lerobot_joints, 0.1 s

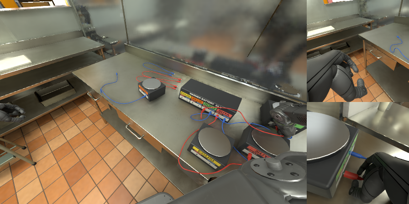R joints 39 103 -87 78 69 -53 152, 201 -770 23, 31 -24 -92, -83 -54 -14, 6, tips 15 26 91, 15 53 92, 6 37 62, -8 34 54, -18 33 50. L joints 117 79 -121 103 86 -37 57, 561 360 209, 20 -50 -84, -94 -34 -2, 8, tips 15 -25 90, 15 -54 91, 5 -36 62, -8 -34 55, -18 -33 50. Torso joints 787. Base. Head -20 45. Camera 129 -29 560, 66 -24 -71, -34 -94 0
{"right_j1.pos": 39.3, "right_j2.pos": 102.8, "right_j3.pos": -86.6, "right_j4.pos": 78.1, "right_j5.pos": 69.1, "right_j6.pos": -52.6, "right_j7.pos": 151.9, "right_grip.pos": 7, "right_thumb_x.pos": 15.3, "right_thumb_y.pos": 26.2, "right_thumb_z.pos": 90.9, "right_index_x.pos": 14.9, "right_index_y.pos": 53.1, "right_index_z.pos": 91.8, "right_middle_x.pos": 5.5, "right_middle_y.pos": 36.5, "right_middle_z.pos": 62.4, "right_ring_x.pos": -8.4, "right_ring_y.pos": 33.7, "right_ring_z.pos": 54.5, "right_little_x.pos": -18.2, "right_little_y.pos": 32.7, "right_little_z.pos": 49.5, "left_j1.pos": 117.2, "left_j2.pos": 79.3, "left_j3.pos": -120.6, "left_j4.pos": 102.5, "left_j5.pos": 85.9, "left_j6.pos": -36.9, "left_j7.pos": 56.7, "left_grip.pos": 10, "left_thumb_x.pos": 14.8, "left_thumb_y.pos": -24.5, "left_thumb_z.pos": 90.4, "left_index_x.pos": 14.9, "left_index_y.pos": -54.4, "left_index_z.pos": 91.3, "left_middle_x.pos": 5.5, "left_middle_y.pos": -36.4, "left_middle_z.pos": 62.3, "left_ring_x.pos": -8.0, "left_ring_y.pos": -33.6, "left_ring_z.pos": 55.4, "left_little_x.pos": -17.6, "left_little_y.pos": -33.0, "left_little_z.pos": 50.2, "t1.pos": 786.9, "forward.pos": 0.0, "left.pos": 0.0, "turn_left.pos": 0.0, "pan.pos": -20.0, "tilt.pos": 44.9}

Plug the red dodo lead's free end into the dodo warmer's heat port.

{"right_j1.pos": 38.3, "right_j2.pos": 105.8, "right_j3.pos": -89.0, "right_j4.pos": 83.0, "right_j5.pos": 63.6, "right_j6.pos": -45.8, "right_j7.pos": 154.3, "right_grip.pos": 6, "right_thumb_x.pos": 14.6, "right_thumb_y.pos": 26.6, "right_thumb_z.pos": 89.8, "right_index_x.pos": 15.1, "right_index_y.pos": 52.0, "right_index_z.pos": 91.8, "right_middle_x.pos": 5.5, "right_middle_y.pos": 36.6, "right_middle_z.pos": 62.8, "right_ring_x.pos": -8.4, "right_ring_y.pos": 33.7, "right_ring_z.pos": 55.1, "right_little_x.pos": -17.5, "right_little_y.pos": 32.5, "right_little_z.pos": 49.1, "left_j1.pos": 117.2, "left_j2.pos": 79.2, "left_j3.pos": -120.6, "left_j4.pos": 102.5, "left_j5.pos": 85.9, "left_j6.pos": -36.9, "left_j7.pos": 56.7, "left_grip.pos": 10, "left_thumb_x.pos": 14.9, "left_thumb_y.pos": -24.1, "left_thumb_z.pos": 90.8, "left_index_x.pos": 14.7, "left_index_y.pos": -54.6, "left_index_z.pos": 91.3, "left_middle_x.pos": 4.7, "left_middle_y.pos": -36.5, "left_middle_z.pos": 62.5, "left_ring_x.pos": -8.1, "left_ring_y.pos": -33.6, "left_ring_z.pos": 55.4, "left_little_x.pos": -17.4, "left_little_y.pos": -33.0, "left_little_z.pos": 50.3, "t1.pos": 786.9, "forward.pos": -0.1, "left.pos": 0.1, "turn_left.pos": 0.0, "pan.pos": -19.8, "tilt.pos": 44.9}
